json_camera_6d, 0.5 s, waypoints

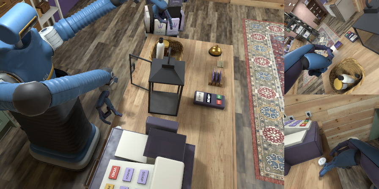R -142 123 1105, 56 82 7, -74 54 -40, 36, tips 16 5 143, 15 77 142, 6 34 80, -9 31 71. L 85 -383 1161, 0 65 76, -97 -19 16, 0, tips 34 -90 107, 30 -118 142, 6 -31 68, -9 -28 61. Camera 970, 0 -65 -76
{"right": {"position": [-0.142, 0.123, 1.105], "rotation": [0.369, -0.178, -0.912, -0.739, 0.539, -0.404], "gripper": 0.036, "thumb": [0.016, 0.005, 0.143], "index": [0.015, 0.077, 0.142], "middle": [0.006, 0.034, 0.080], "ring": [-0.009, 0.031, 0.071]}, "left": {"position": [0.085, -0.383, 1.161], "rotation": [-0.247, 0.740, -0.625, -0.969, -0.188, 0.161], "gripper": 0.000, "thumb": [0.034, -0.090, 0.107], "index": [0.030, -0.118, 0.142], "middle": [0.006, -0.031, 0.068], "ring": [-0.009, -0.028, 0.061]}}

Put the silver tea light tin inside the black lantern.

{"right": {"position": [-0.147, 0.135, 1.101], "rotation": [0.330, -0.154, -0.931, -0.795, 0.486, -0.362], "gripper": 0.035, "thumb": [0.015, 0.006, 0.143], "index": [0.015, 0.077, 0.142], "middle": [0.007, 0.034, 0.080], "ring": [-0.009, 0.032, 0.070]}, "left": {"position": [0.085, -0.383, 1.161], "rotation": [-0.247, 0.741, -0.625, -0.969, -0.187, 0.162], "gripper": 0.000, "thumb": [0.034, -0.090, 0.107], "index": [0.030, -0.118, 0.142], "middle": [0.006, -0.030, 0.068], "ring": [-0.009, -0.028, 0.062]}}
